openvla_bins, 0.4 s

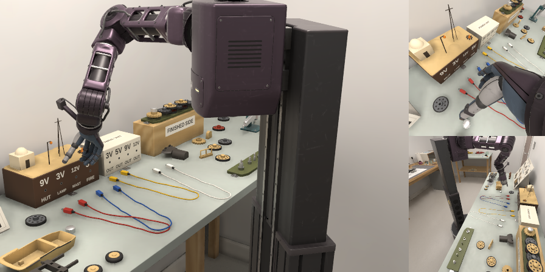R -350 64 1334, -49 86 13, 29 2 96, 68, tips 13 -10 103, 15 89 104, 3 52 94, -10 57 98, -22 69 92. Base. Camera 664, 2 -95 -32

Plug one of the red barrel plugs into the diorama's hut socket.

128 128 128 128 128 128 193 128 128 128 128 128 128 129 125 117 128 126 111 129 119 101 128 128 128
